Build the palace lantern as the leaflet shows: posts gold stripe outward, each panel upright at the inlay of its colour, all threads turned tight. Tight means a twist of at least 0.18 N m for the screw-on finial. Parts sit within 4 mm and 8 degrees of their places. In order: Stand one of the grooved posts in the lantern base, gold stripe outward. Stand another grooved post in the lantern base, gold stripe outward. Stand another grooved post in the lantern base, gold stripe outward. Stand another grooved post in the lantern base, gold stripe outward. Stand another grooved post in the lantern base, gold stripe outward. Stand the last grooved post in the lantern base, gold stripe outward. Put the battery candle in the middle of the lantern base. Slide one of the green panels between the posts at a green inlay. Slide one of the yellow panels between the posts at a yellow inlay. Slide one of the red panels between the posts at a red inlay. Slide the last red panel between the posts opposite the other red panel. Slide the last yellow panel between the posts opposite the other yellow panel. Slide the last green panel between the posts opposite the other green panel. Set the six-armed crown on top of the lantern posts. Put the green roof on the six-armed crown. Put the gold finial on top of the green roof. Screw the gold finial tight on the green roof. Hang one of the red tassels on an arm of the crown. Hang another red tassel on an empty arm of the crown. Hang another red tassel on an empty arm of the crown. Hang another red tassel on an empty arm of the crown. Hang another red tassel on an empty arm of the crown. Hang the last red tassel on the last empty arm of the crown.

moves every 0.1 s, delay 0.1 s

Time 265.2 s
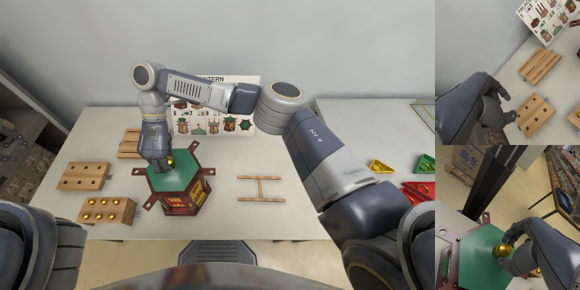C557 R462612309500600500501500400029t515525624i524569625m506569625r490541565l478539559e531564314 L360601312500600500473500404011t515472625i515434626m506457574r490460566l479461560e383591232 E500557

hold
R502500499500500500500l501500500
hold
Rt500505500i500497500m500496500
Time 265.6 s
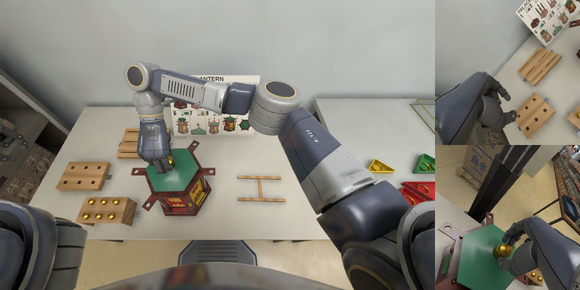C557 R462612309500600500504500400029t515525624i524569625m506569625r490541566l479539560e530564314 L360601312500600500473500404011t515472625i515434626m506457574r490460566l479461560e382591232 E500557

R501499499
R501499500501501500500i500497500m500496500
R502499499501504500500t500499500i500497500m500497500
R502499499500511500500t500502499i500501500m500499499
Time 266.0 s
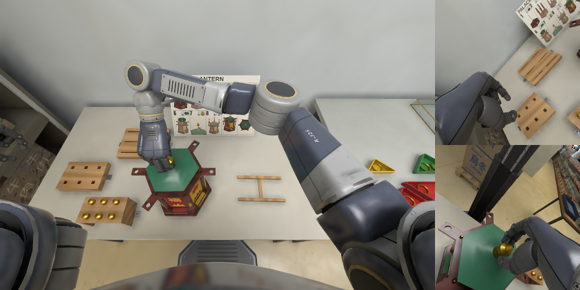C557 R463612310500600500501500400024t515527625i524566625m506565625r490541566l479539559e531564314 L360601312500600500473500404011t515472625i515434626m506457574r490460566l479461560e382591232 E500557

R502500499500522500500t501509498i500498500m500496499r500500499l500500499e522504505
R502500500500533501500t502517496i499495499m500494498r500500497l500500497
R502500499500541501500t503518495i499493498m500492497e542508506
R501499499500546500500i499492498m499491497r500500497
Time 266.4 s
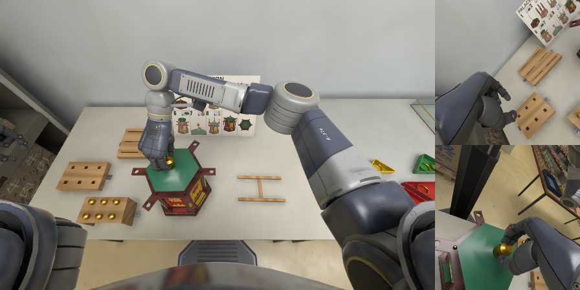C557 R463612310500600500456500410021t515530624i524566625m507565625r490541563l479539557e545567316 L360602312500600500473500404011t515472625i515434626m506457574r490460566l479461560e382591232 E500557

R501499498500547500500r500500497l501501498e544504501
R501499498500547501500i499491498l501501498
R501499499500546501500r500500497l501501498e533490499
R501499499500544501500l500500498
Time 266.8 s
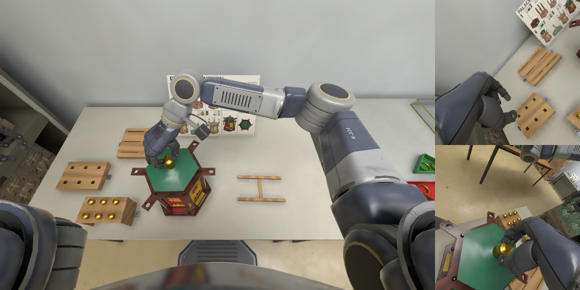C557 R462612310501600500408501461020t516530624i524565625m506564625r490541560l479540555e562565316 L360601312500600500473500404011t515472625i515434626m506457574r490460566l479461560e382591232 E500557

R501499499500541501500r500501497l500500498
R500499498500539500500e507491500
R500499498500540500500t501516495r500501498l500501498e498515499
R500499499500542500500e488530498
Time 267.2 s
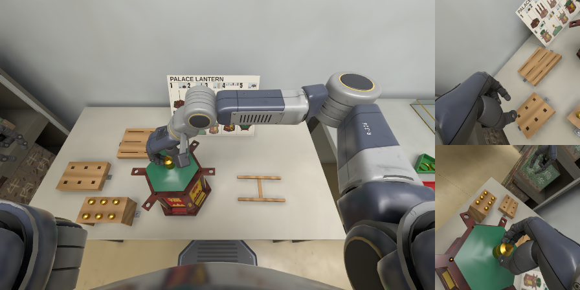C557 R462612310500600500402500521020t515529624i524565625m505564625r490541558l479541552e566564316 L359601312500600500473500404011t515472625i515434626m506457574r490460566l479461560e382591232 E500557

R500499499500545500500
R500499499500547500500r499501499l500501499
R500499499500542500500
R500499500501533500500
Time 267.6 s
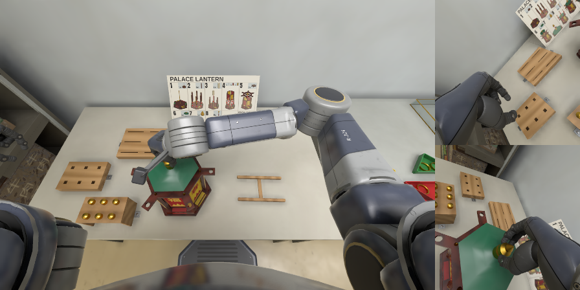C557 R462612310499600500440500580020t515529624i524564625m505564625r490542556l478542551e554570316 L359601312500600500473500404011t515472625i515434626m506457574r490460566l479461560e382591232 E500557

R501499500501521500500
R501499500500509499500e488497500
R501499500500503499500
hold
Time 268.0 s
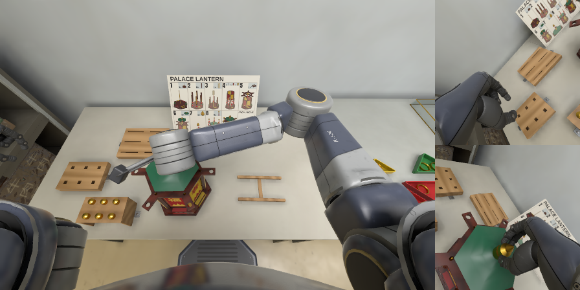C557 R462612310499600500451499587020t515529624i524564625m505564625r490542556l478542551e549569316 L360601312500600500473500404011t515472625i515434626m506457574r490460566l479461560e382591232 E500557

Ri498494498r500501499
R501499500500499499500t501508498i499497499m500497499
R501499500500497499500t500499500i501500500m500501500r500499500
R501499500500492499500t500498500i501501500m500502500r500499501
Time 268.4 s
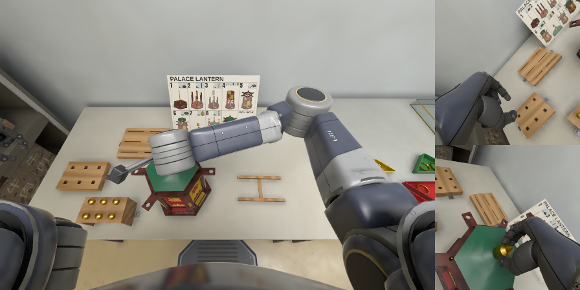C557 R462612310500600500450499586022t515527624i524564625m505564625r490543556l478542551e549569316 L360601312500600500473500404011t515472625i515434626m506457574r490460566l479461560e382591232 E500557

R501499499500486500500t500498500i500503500m500503500
R502500499500478500500t500498500i500504500m500504500
R502500499500470500500e526498499
R502500499500463500500e528490499
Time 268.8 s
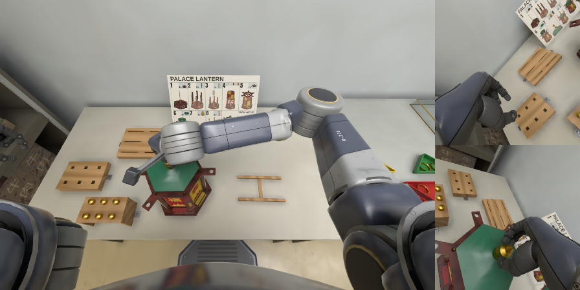C557 R462612310500600501424500566028t515525624i524568625m505568625r490542556l478542551e558569316 L360601312500600500473500404011t515472625i515434626m506457574r490460566l479461560e382591232 E500557

R502500499499459500500i500501500r500500502l500498503e527473501
R502500499499459500500r500499506l500499503e519466501
R501499500500461501500m501501500l501498506e509478500
R500499500500463501500r500499503l500500503
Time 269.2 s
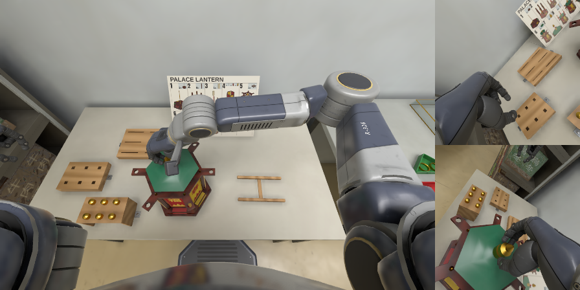C557 R462614310500600501401500510030t515524624i524569625m506569625r490541561l478540554e566559316 L359602312500600500473500404011t515472625i515434626m506457574r490460566l479461560e382592232 E500557

R501499500499463500500r500500502l500500503
R501499499499460500500r500500502l500500502
R501500498500456500500e476517501
R501500498500452500500r500500502
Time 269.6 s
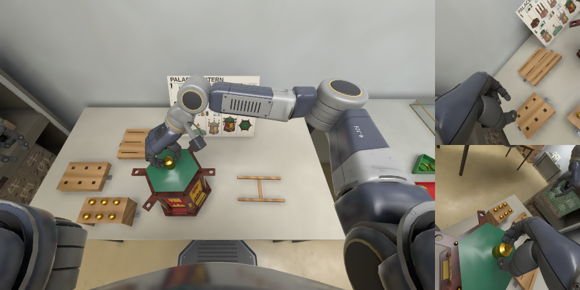C557 R462613310500600500413500451030t515524624i524569625m506570625r490541564l478540558e560566316 L359602312500600500473500404011t515472625i515434626m506457574r490460566l479461560e382592232 E500557

R501499499500449500500r500500502l501500501e456502501
R501500498500448500500
R501500499500448500500l500499501e445490495
R501499499500456500500l500499501
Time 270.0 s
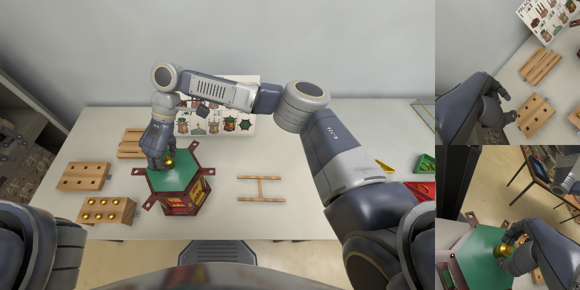C557 R462612310500600499472499404030t515524624i524569625m506570625r490541566l479540559e539565316 L360601312500600500473500404011t515472625i515434626m506457574r490460566l479461560e382591232 E500557

R501499499501467500500
R502499499501481500500
hold
hold
